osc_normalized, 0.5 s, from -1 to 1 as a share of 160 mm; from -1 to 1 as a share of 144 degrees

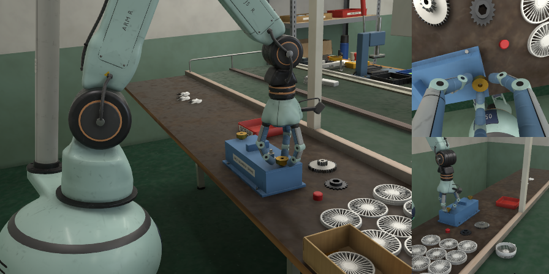R 338 -136 88, 0 0 -100, -85 -53 0, 35, tips 0 -25 147, 22 13 146, -22 12 147. Camera -306 -776 466, 53 78 -33, 82 -58 -7

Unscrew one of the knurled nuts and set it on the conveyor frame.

[0.002, 0.000, -0.001, 0.001, 0.000, -0.266, 0.84, 0.000, 0.028, -0.004, -0.046, -0.029, 0.001, 0.032, -0.015, 0.001]
